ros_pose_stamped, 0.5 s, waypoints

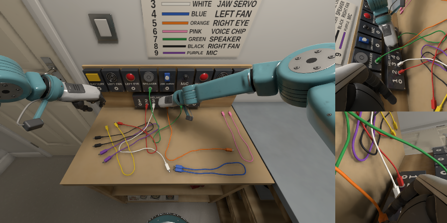R 639 2 58, 60 -6 -80, 10 100 0, 0, tips 14 37 124, 17 57 126, 6 36 72. L 490 267 196, 35 24 -91, -57 82 0, 11, tips 16 -29 124, 15 -66 126, 6 -43 74. Base. Head 0 46. Camera 177 0 494, 70 0 -72, 0 -100 0
right_pose: {position: {x: 0.6390, y: 0.0022, z: 0.0583}, orientation: {x: 0.045, y: 0.948, z: -0.016, w: 0.315}}
right_gripper: {position: 0.0000}
right_thumb: {thumb_x: 0.0142, thumb_y: 0.0371, thumb_z: 0.1238}
right_index: {index_x: 0.0170, index_y: 0.0573, index_z: 0.1256}
right_middle: {middle_x: 0.0055, middle_y: 0.0358, middle_z: 0.0717}
left_pose: {position: {x: 0.4896, y: 0.2673, z: 0.1961}, orientation: {x: -0.293, y: 0.931, z: 0.065, w: 0.207}}
left_gripper: {position: 0.0110}
left_thumb: {thumb_x: 0.0156, thumb_y: -0.0287, thumb_z: 0.1244}
left_index: {index_x: 0.0154, index_y: -0.0660, index_z: 0.1257}
left_middle: {middle_x: 0.0061, middle_y: -0.0433, middle_z: 0.0741}
base: {forward: 0.0000, left: 0.0000, turn_left: 0.000}
head: {pan: 0.000, tilt: 0.801}

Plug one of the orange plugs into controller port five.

right_pose: {position: {x: 0.6464, y: -0.0010, z: 0.0576}, orientation: {x: 0.016, y: 0.948, z: -0.006, w: 0.318}}
right_gripper: {position: 0.0001}
right_thumb: {thumb_x: 0.0183, thumb_y: 0.0629, thumb_z: 0.1122}
right_index: {index_x: 0.0210, index_y: 0.0295, index_z: 0.1116}
right_middle: {middle_x: 0.0054, middle_y: 0.0361, middle_z: 0.0713}
left_pose: {position: {x: 0.4900, y: 0.2673, z: 0.1958}, orientation: {x: -0.293, y: 0.931, z: 0.065, w: 0.207}}
left_gripper: {position: 0.0097}
left_thumb: {thumb_x: 0.0156, thumb_y: -0.0282, thumb_z: 0.1244}
left_index: {index_x: 0.0147, index_y: -0.0670, index_z: 0.1257}
left_middle: {middle_x: 0.0060, middle_y: -0.0430, middle_z: 0.0737}
base: {forward: -0.0002, left: -0.0004, turn_left: 0.000}
head: {pan: 0.002, tilt: 0.801}
